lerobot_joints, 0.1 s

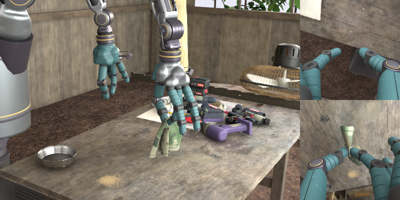R joints 28 42 -45 110 47 25 6, 309 -716 173, 0 -1 -100, -31 -95 1, 0, tips 0 -19 232, 37 124 232, 0 9 235, -37 124 232. L joints -48 68 -6 103 -21 21 83, 467 -294 174, 4 -5 -100, -95 -31 -2, 56, tips 0 43 232, 37 -164 207, 0 -41 234, -37 -164 207. Torso joints 135. Camera -1034 -1492 718, 80 52 -29, 55 -84 2
{"right_j1.pos": 28.1, "right_j2.pos": 41.8, "right_j3.pos": -45.2, "right_j4.pos": 110.3, "right_j5.pos": 47.5, "right_j6.pos": 25.3, "right_j7.pos": 6.0, "right_grip.pos": 0, "right_thumb_x.pos": 0.0, "right_thumb_y.pos": -18.7, "right_thumb_z.pos": 231.9, "right_index_x.pos": 36.8, "right_index_y.pos": 123.9, "right_index_z.pos": 232.2, "right_middle_x.pos": 0.0, "right_middle_y.pos": 9.4, "right_middle_z.pos": 235.2, "right_ring_x.pos": -36.8, "right_ring_y.pos": 123.9, "right_ring_z.pos": 231.9, "left_j1.pos": -48.4, "left_j2.pos": 67.9, "left_j3.pos": -6.3, "left_j4.pos": 102.5, "left_j5.pos": -20.8, "left_j6.pos": 21.5, "left_j7.pos": 83.1, "left_grip.pos": 28, "left_thumb_x.pos": 0.0, "left_thumb_y.pos": 43.3, "left_thumb_z.pos": 231.8, "left_index_x.pos": 36.8, "left_index_y.pos": -164.1, "left_index_z.pos": 206.7, "left_middle_x.pos": 0.0, "left_middle_y.pos": -40.8, "left_middle_z.pos": 234.2, "left_ring_x.pos": -36.8, "left_ring_y.pos": -164.1, "left_ring_z.pos": 206.6, "t1.pos": 135.4}

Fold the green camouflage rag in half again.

{"right_j1.pos": 25.2, "right_j2.pos": 41.5, "right_j3.pos": -44.5, "right_j4.pos": 114.5, "right_j5.pos": 49.8, "right_j6.pos": 20.3, "right_j7.pos": 5.8, "right_grip.pos": 0, "right_thumb_x.pos": 0.0, "right_thumb_y.pos": 9.9, "right_thumb_z.pos": 218.1, "right_index_x.pos": 36.9, "right_index_y.pos": 124.6, "right_index_z.pos": 232.3, "right_middle_x.pos": 0.0, "right_middle_y.pos": -34.7, "right_middle_z.pos": 209.3, "right_ring_x.pos": -36.9, "right_ring_y.pos": 123.9, "right_ring_z.pos": 231.8, "left_j1.pos": -48.4, "left_j2.pos": 67.9, "left_j3.pos": -6.3, "left_j4.pos": 102.5, "left_j5.pos": -20.8, "left_j6.pos": 21.5, "left_j7.pos": 83.1, "left_grip.pos": 28, "left_thumb_x.pos": 0.0, "left_thumb_y.pos": 43.1, "left_thumb_z.pos": 231.8, "left_index_x.pos": 36.9, "left_index_y.pos": -163.4, "left_index_z.pos": 207.5, "left_middle_x.pos": 0.0, "left_middle_y.pos": -40.7, "left_middle_z.pos": 234.3, "left_ring_x.pos": -36.9, "left_ring_y.pos": -164.4, "left_ring_z.pos": 206.3, "t1.pos": 135.3}
